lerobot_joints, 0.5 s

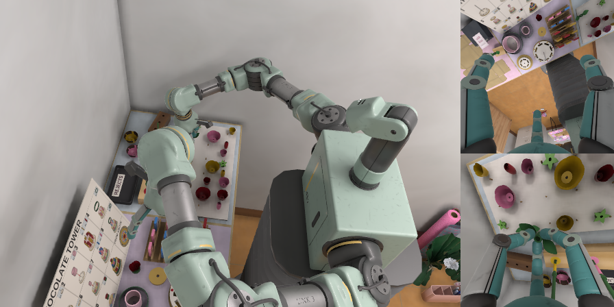R joints 61 60 -77 85 107 -109 15, 443 -476 126, -18 -17 -97, 68 69 -25, 11, tips 0 -13 147, 12 7 147, -13 7 146. L joints 123 26 -94 96 -100 120 -60, 446 99 519, 0 0 -100, 0 -100 0, 142, tips 0 82 147, 71 -41 147, -71 -41 147. Torso joints 498. Base. Camera 381 515 1291, -6 -62 -78, -99 -4 11
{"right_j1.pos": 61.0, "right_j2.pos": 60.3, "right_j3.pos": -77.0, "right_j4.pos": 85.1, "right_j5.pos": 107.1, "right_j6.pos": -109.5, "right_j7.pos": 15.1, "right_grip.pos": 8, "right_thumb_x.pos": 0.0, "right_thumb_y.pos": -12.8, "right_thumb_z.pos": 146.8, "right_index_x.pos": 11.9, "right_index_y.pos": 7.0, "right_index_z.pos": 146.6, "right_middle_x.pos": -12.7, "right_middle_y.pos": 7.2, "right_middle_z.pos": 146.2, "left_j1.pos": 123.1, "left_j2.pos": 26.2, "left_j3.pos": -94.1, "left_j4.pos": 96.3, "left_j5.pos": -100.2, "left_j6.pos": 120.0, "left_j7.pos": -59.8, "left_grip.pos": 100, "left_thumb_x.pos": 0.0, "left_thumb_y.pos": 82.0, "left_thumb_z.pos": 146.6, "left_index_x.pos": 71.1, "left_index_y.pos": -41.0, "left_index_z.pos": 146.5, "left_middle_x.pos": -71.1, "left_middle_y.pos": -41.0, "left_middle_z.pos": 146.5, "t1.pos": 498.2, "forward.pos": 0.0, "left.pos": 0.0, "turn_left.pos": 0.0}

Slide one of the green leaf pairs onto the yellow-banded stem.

{"right_j1.pos": 62.5, "right_j2.pos": 59.5, "right_j3.pos": -75.5, "right_j4.pos": 88.4, "right_j5.pos": 102.9, "right_j6.pos": -112.7, "right_j7.pos": -3.4, "right_grip.pos": 0, "right_thumb_x.pos": 0.0, "right_thumb_y.pos": -10.5, "right_thumb_z.pos": 145.3, "right_index_x.pos": 8.9, "right_index_y.pos": 4.0, "right_index_z.pos": 144.6, "right_middle_x.pos": -9.2, "right_middle_y.pos": 4.7, "right_middle_z.pos": 144.2, "left_j1.pos": 123.1, "left_j2.pos": 26.2, "left_j3.pos": -94.1, "left_j4.pos": 96.3, "left_j5.pos": -100.2, "left_j6.pos": 120.0, "left_j7.pos": -59.8, "left_grip.pos": 100, "left_thumb_x.pos": 0.0, "left_thumb_y.pos": 82.0, "left_thumb_z.pos": 146.6, "left_index_x.pos": 71.1, "left_index_y.pos": -41.0, "left_index_z.pos": 146.5, "left_middle_x.pos": -71.1, "left_middle_y.pos": -41.0, "left_middle_z.pos": 146.5, "t1.pos": 498.2, "forward.pos": 0.0, "left.pos": 0.1, "turn_left.pos": 0.0}
